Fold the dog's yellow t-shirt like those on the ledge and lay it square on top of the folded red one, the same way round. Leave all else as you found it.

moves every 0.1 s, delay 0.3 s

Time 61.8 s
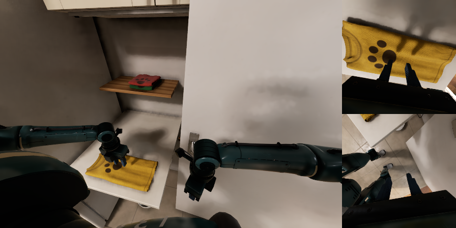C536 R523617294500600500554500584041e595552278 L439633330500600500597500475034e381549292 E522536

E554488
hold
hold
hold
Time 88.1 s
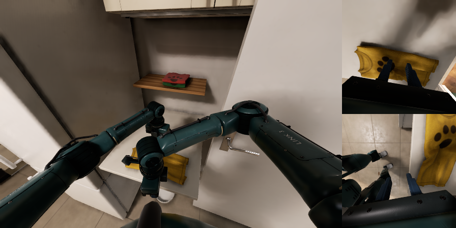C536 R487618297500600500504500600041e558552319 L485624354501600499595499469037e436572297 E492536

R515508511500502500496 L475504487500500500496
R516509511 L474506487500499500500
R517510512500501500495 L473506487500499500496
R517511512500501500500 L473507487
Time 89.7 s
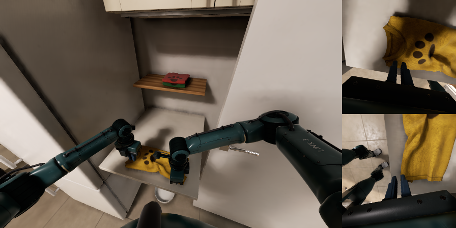C536 R508634311500600500510500599011e580558314 L451635337500600500595500470011e403582279 E492536

R504511503 L494510496
R503510502e499501500 L496509497
R502509501 L497508498
L498505499
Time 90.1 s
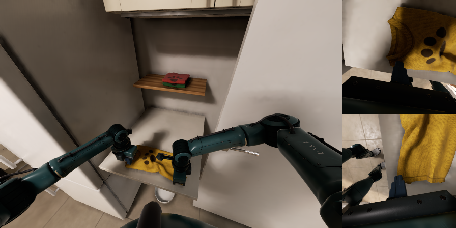C536 R510639313500600500510500599000e581560313 L447640334500600500596500471000e400583276 E492536

hold
R500500501
hold
hold
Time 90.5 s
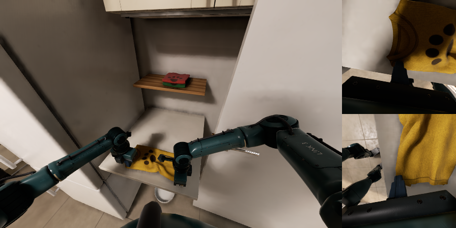C536 R511643313500600500510500599000e581560313 L446643333500600500596500471000e400584274 E492536

L500501500
R500501500
R500502500 L500502500
L500502500
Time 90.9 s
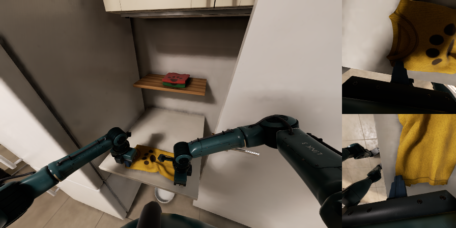C536 R511643314500600500510500599000e581560313 L446643333500600500596500471000e400584274 E492536

R500502500 L500502500
L500502500
L500503500
hold
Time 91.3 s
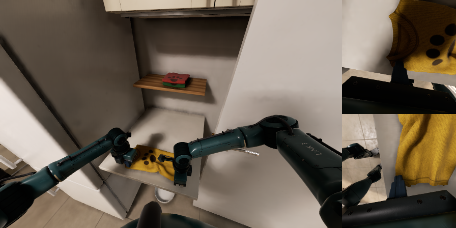C536 R511643314500600500510500599000e581561313 L446643333500600500596500471000e400584274 E492536

R500501499 L500502500
L500502500
R500501500
hold
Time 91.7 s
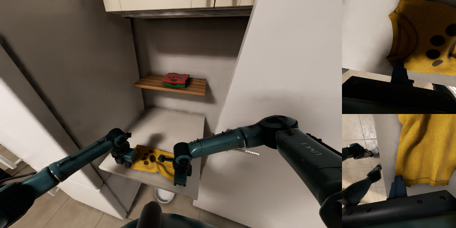C536 R511644314500600500510500599000e581561313 L446644333500600500596500471000e400584274 E492536

R500501500
R500501500
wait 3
R501501501 L499502501
L497502501
R502502501 L497502501
L496502501
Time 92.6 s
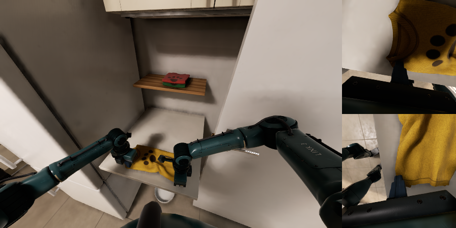C536 R511644313500600500510500599000e581561313 L446644333500600500596500471000e400584274 E492536

R502501500 L496502501
R502501501 L496502501
L496502501
R502502501 L496502502
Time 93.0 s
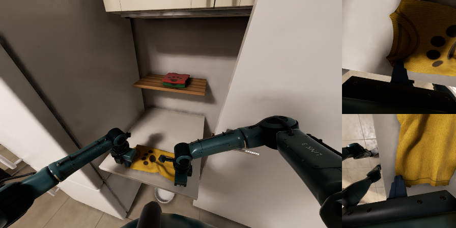C536 R511644314499600500510500599000e581561313 L445644334501600500596499470000e400584274 E492536

L496502502
R502501501 L496502501
R502501501 L496502501
L496502501
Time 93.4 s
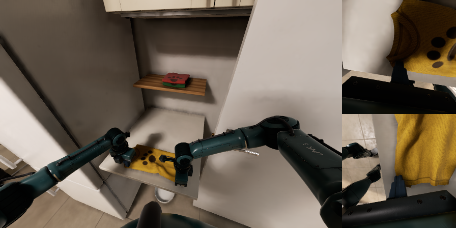C536 R512644314499600500510500599000e582561313 L444644335501600500596499471000e399584274 E492536

R502502500 L496501501
L496502501
R502501500 L496502501
L497502501
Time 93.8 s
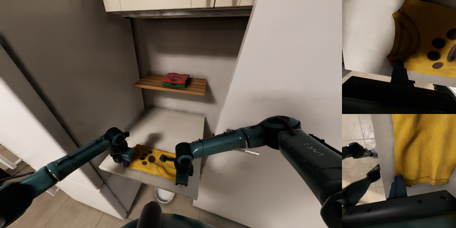C536 R512644314499600500510500599000e582561313 L443644335501600500596499471000e399583274 E492536

R501502501
hold
hold
hold
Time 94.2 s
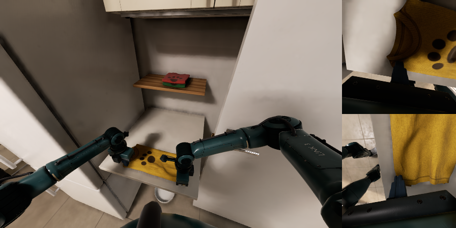C536 R513644314499600500510500599000e583561312 L442644335501600500596499471000e399583274 E492536

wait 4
R500498500 L499498500
R500494500 L499495500
R500491500 L500492500
R500490501 L501490500
R501490501 L501490500
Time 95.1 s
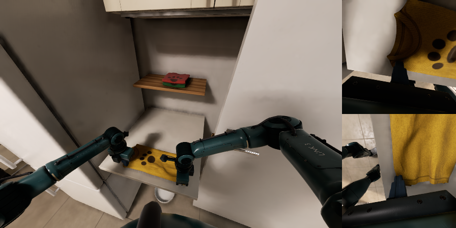C536 R513644314500600500510500599000e583561312 L442644335500600500596500471000e399583274 E492536

R501490500 L500491500
R500490500 L500491500
R500491501 L501491500
R500492502 L501493500
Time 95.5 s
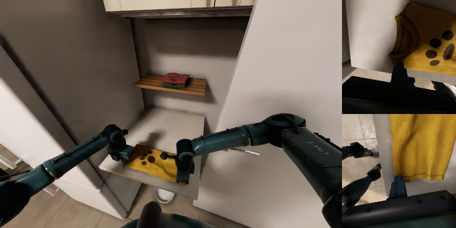C536 R513639314500600500510500599000e584559312 L442640335500600500596500471000e398582274 E492536

R500494502 L501494499
R500495503500499500500 L502495499
R500496505500497500500 L503496499
R499496510500494500500 L505496499
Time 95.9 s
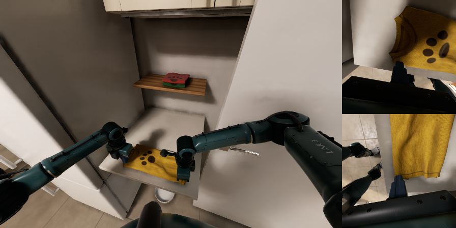C536 R513636315500600500510500599000e585557313 L442637335500600500596500471000e397581275 E492536

R499497514500491500500 L507496498
R498497517500488500500 L508497497
R497497520500486499517 L509498497500500500518
R497496522500484499500 L510498497
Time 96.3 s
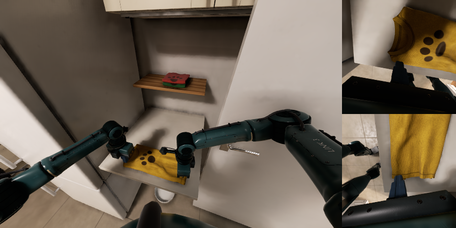C536 R513634318500600500504500600000e585555313 L444635334500600500596500471000e398581275 E492536

R496497524500482500524 L511498496500500500521
R495497525501480500500 L512498496
R495498525501480500512e488493505 L512499496500500500507
R494498525500480500500e487494505 L511499497
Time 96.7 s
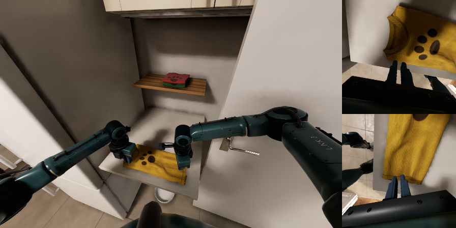C536 R512633326501600500483500599014e583554314 L448633333500600500596500471016e399581276 E492536

R493498523500480500504 L511500497500500500503
R492499519500481500500 L511500497
R492499516501483500500 L511500497
R491500512501485500500 L512501497
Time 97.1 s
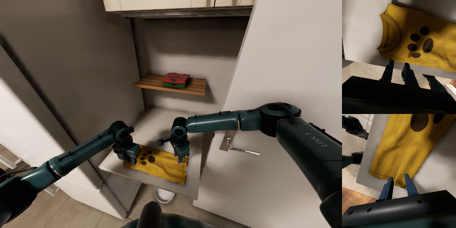C536 R510632337501600500456501590034e578551316 L453633332500600500596500471030e401582277 E492536

R490500510500486500504 L512501497501500500505
R490501509500487500500 L512501497
R489501508500488501500 L511501497501500500500
R488502507499488501500 L512502497501500499500
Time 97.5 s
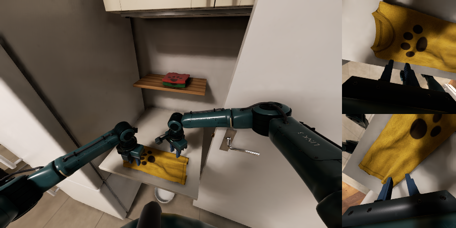C536 R506631343501600500435500576038e573552317 L458633330500600501596500471034e403583278 E492536

R488502507499488501504 L512502497501500499505
R488503507499489501500 L512502497502499500500
R488503507499489501500 L512502497502499500500
R487504507498489501500 L513503497
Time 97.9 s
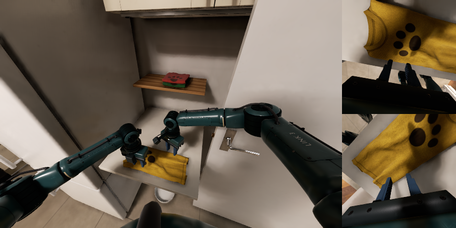C536 R502632346500600499423501563042e568553318 L462633329501600502596500471039e405584279 E492536

R487504506498490501500 L512503497501500499503
R487504506499491501500 L511503497502500499500
R487504505499491501503 L511503497502500500500
R488504505498492501500 L511503497502500500500
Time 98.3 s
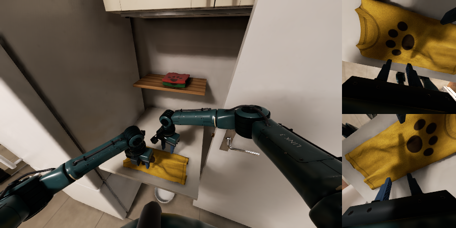C536 R496633349499600496413501550043e561555318 L468634328501600504596500472043e408586279 E492536

R488504505498492501500 L511503498
R488504504499493501500 L510503498501499499500
R488504503499493501500 L510503498502499499500
R490504503499494501500 L509503497
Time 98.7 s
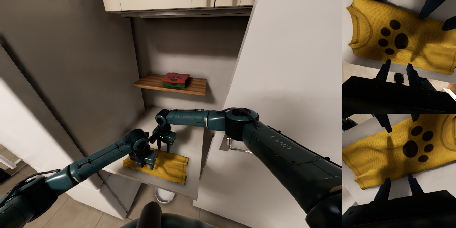C536 R491635351498600493408501539046e554557318 L472636327501600507596501472043e410587279 E492536

R491504502499495501500 L509503498501500500500
R494502501 L505502499501500500500
R498501500500499500500
R500500500
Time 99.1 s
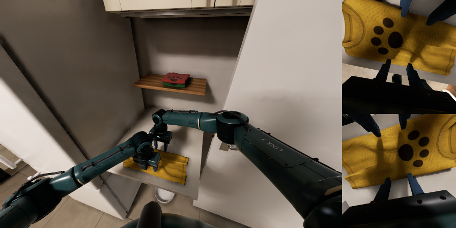C536 R486637353497600491404500530046e548560317 L476637326502600509596500473043e412589279 E492536

hold
hold
R500503501 L500503500
R500506501 L501506500
R501509501500499500500e495502499 L501509500
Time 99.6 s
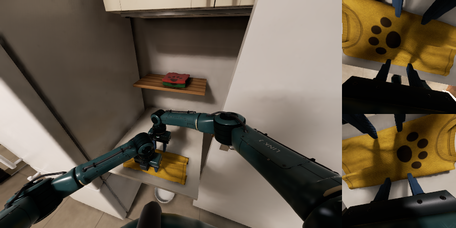C536 R485637353497600491404500528046e545560316 L477637326502599510596501473043e413589279 E492536

R501509501 L501509500
R500509501 L501509500
R500508500 L501508500
R500504501500500500497
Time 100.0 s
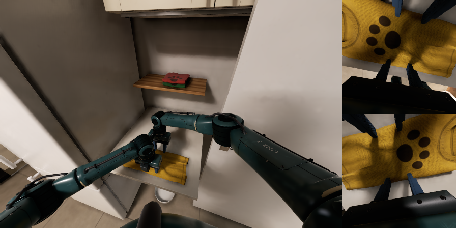C536 R486640353497600491404500527046e544561316 L477640326502599510596501473043e414590279 E492536

hold
L500500500
hold
hold
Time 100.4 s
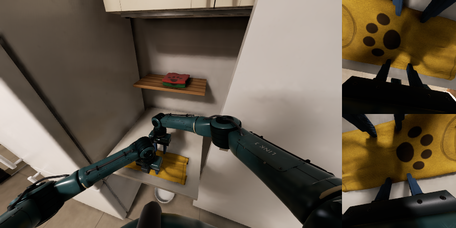C536 R486643353497600490404500527043e543563315 L478643326502599510596500473043e414591278 E492536

hold
R500501500500500500503 L500501500
R500502500 L500502500
R500503499 L500503500
R500504499500500500497 L500503500
R500504500 L500504500
R500503500 L500504500
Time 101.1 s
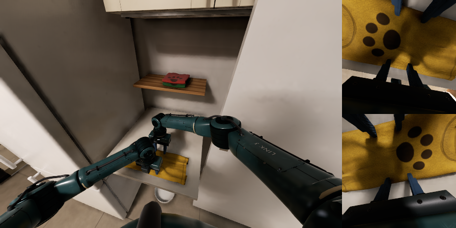C536 R486643353497599490404500527046e543563315 L478643326502599510596501473043e414591278 E492536

R500503500 L500504500
R500503500
R500503500
R500503500499500500503 L500504500
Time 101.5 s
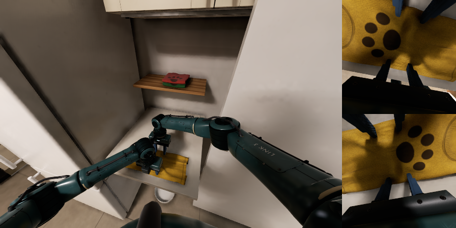C536 R486644353497599490404500527043e542564315 L478644326502599510596501473043e414592278 E492536

hold
L500503500
R500504500
hold
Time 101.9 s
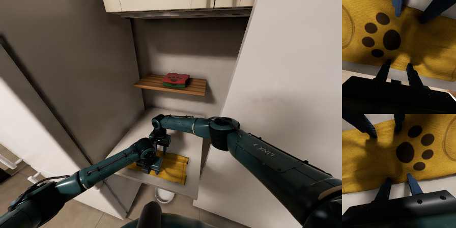C536 R485644353497599490404500527045e542564315 L478644326502599510596501473043e414592278 E492536

R500503500
hold
hold
hold
R500503500500500500492 L500503500500500500494
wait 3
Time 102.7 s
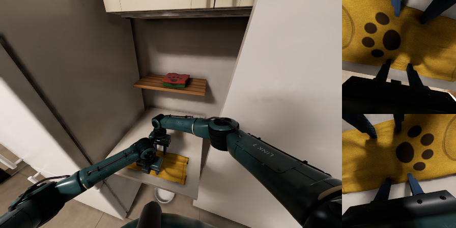C536 R485644353498599490404500527045e542564315 L478644326502599510596501473043e415592278 E492536

R500503500500500500493 L499504500499500500493
hold
hold
hold
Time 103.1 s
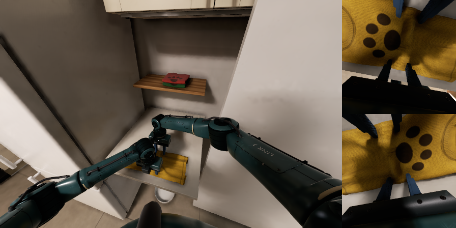C536 R485644353498599490404501527033e542564315 L478644326502599511596501473033e414592278 E492536

R500503500500500501492 L500503500500500500492
hold
hold
hold
R501504500500500500493 L499504499499500500493
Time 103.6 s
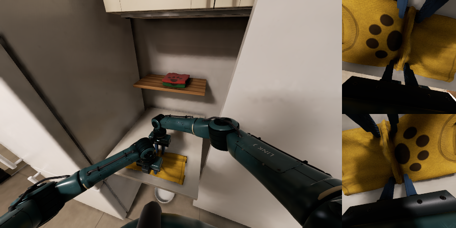C536 R485644353497599490404500527023e542564315 L478644326503599510596500473023e415592278 E492536

hold
R500503499
L499503500
R501503500499500499492 L499503500500500500492
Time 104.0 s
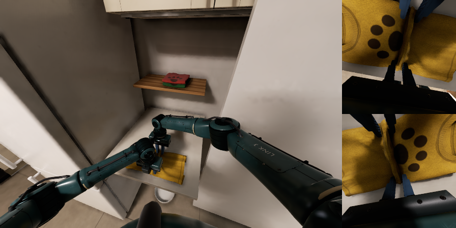C536 R485644354497599491404500527017e542564315 L478644326503599510596500473017e415592278 E492536

R501503500499500500492 L499504500500500500492
hold
R500504500
L499503499
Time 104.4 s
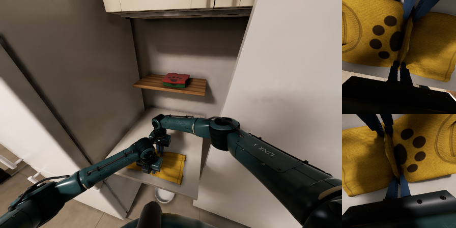C536 R485644353497599490404500528009e542564315 L478644326503599511596500473008e414592278 E492536

hold
R500503500 L499504500
hold
hold
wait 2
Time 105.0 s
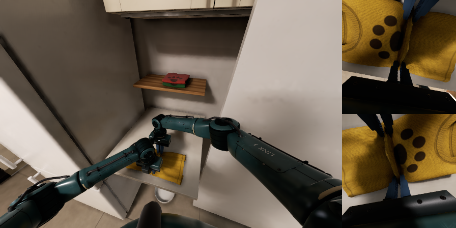C536 R485645354497599490404500528009e542564315 L478644326503599511596500473008e414592278 E492536

hold
hold
hold
hold
R500504500
hold
R500503500
hold
hold
hold
hold
hold
hold
R500504500 L499503499
hold
R500503500 L499504500
hold
hold
hold
hold
hold
hold
hold
R500504500
hold
R500503500
hold
hold
hold
hold
hold
hold
R500504500
hold
R500503500
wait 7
R500504500
hold
hold
R500499500500499499500 L499500499
R501495500 L499496499499500500500
R501491500 L499492500
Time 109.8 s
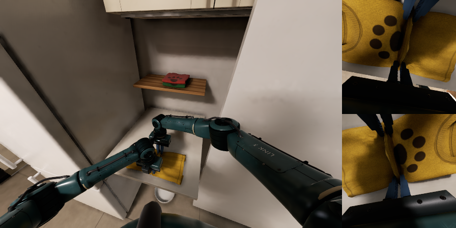C536 R485645354497599490404500528009e542564315 L478644326503599511596500473008e414592278 E492536

R501488500 L500488500
R500487500 L500486500
R499486500 L500486500
R499485500 L500486500
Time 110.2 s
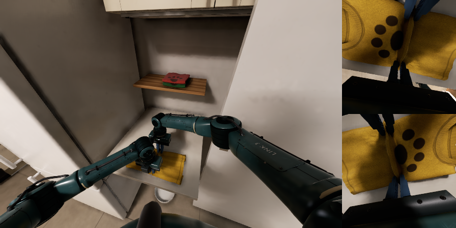C536 R486642353498599490404501527008e543563315 L478642326503599510596500473008e414591278 E492536

R500485500 L500485500
R501485500 L500484500
R500484501 L500483500
R500483500 L500483500
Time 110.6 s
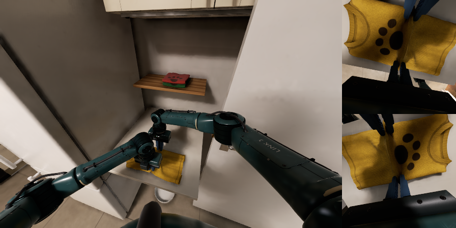C536 R486636353498599490404501527008e545560316 L478636325503599510596500473008e414590279 E492536

R500482500 L500483500
R500482500 L500482500
R500482500 L500481500
R500482500e504487502 L501482500
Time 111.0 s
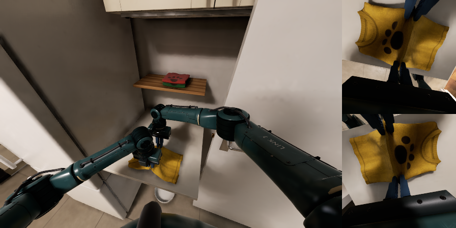C536 R486629353498599490404501527008e547557317 L478629326503599510596500473008e413588281 E492536

R499481500 L500482500
R500481500 L500481500e497486509
R500482499 L500481500e494480511
R500482500 L500482500e493478511
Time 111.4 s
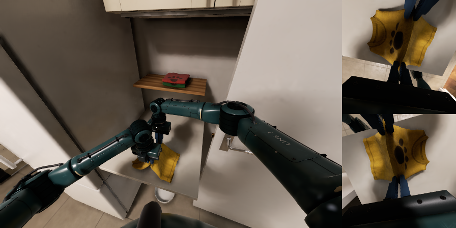C536 R486621353498600490404500527008e549552318 L478621326503599510596500473008e413585283 E492536

R500483500 L500483500e494478510
R500482500 L500483500e494478509
R500483500 L500483500e495479508
R500484500 L500484499499501500500e498483507
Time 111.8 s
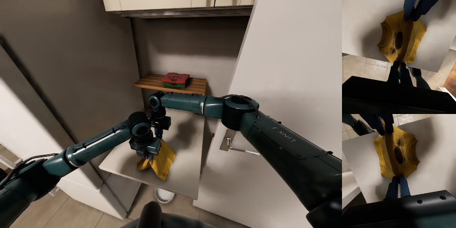C536 R486613353498599490404501527008e550548319 L478613326503599510596500473008e411578287 E492536

R500485500 L500484500e498484506
R500485500 L500486500e497484505
R500486499 L500486500e498485505
R500487499 L500487500e500489504
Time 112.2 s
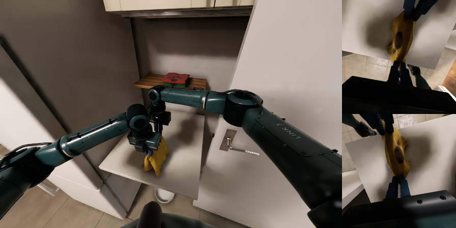C536 R486606353498600490404501527008e550544319 L478606325503600509596500472008e409570290 E492536

R500489500 L500489500
L500493500
R500498500
hold
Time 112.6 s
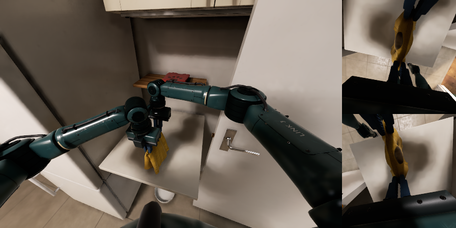C536 R486600353498599490404501527008e551541319 L478600326503600509596500472008e409564292 E492536

hold
hold
hold
hold
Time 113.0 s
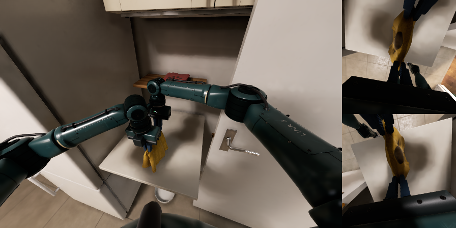C536 R486599353498599490404501527008e551540319 L478599325503600509596500472008e409563292 E492536

hold
hold
hold
hold
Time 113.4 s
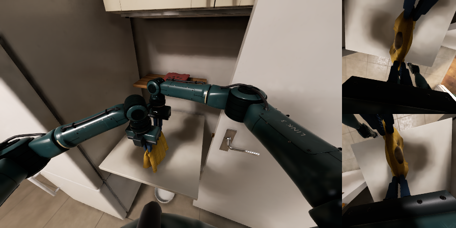C536 R486599353498599490404501527008e551540319 L478599325503600509596500472008e409563292 E492536

hold
hold
hold
hold
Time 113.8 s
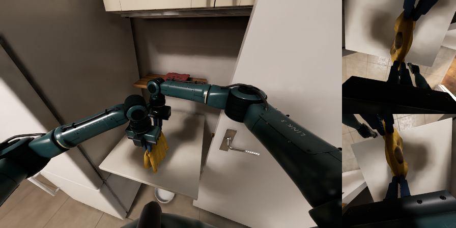C536 R486599353498599490404501527008e551540319 L478599325503600509596500472008e409563292 E492536

hold
hold
hold
hold
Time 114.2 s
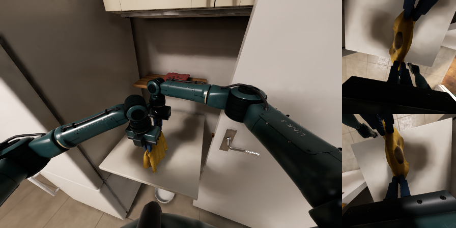C536 R486599353498599490404501527008e551540319 L478599325503600509596500472008e409563292 E492536

hold
hold
hold
hold
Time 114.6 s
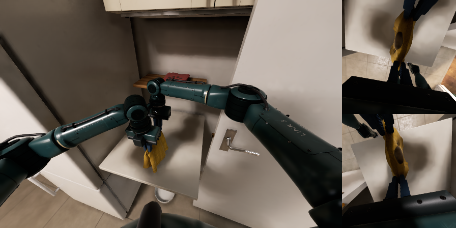C536 R486599353498599490404501527008e551540319 L478599325503600509596500472008e409563292 E492536

hold
hold
hold
hold
hold
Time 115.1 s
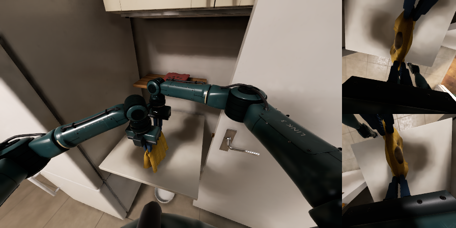C536 R486599353498599490404501527008e551540319 L478599325503600509596500472008e409563292 E492536

R501498500500504501500 L499498501501503501500
R502497500500507502500 L497497503502506501500
R503495501500509503500 L496496504502508501500
R503495501500509503500 L495495504502508502500
R503495500500509502500 L495495504501509502500
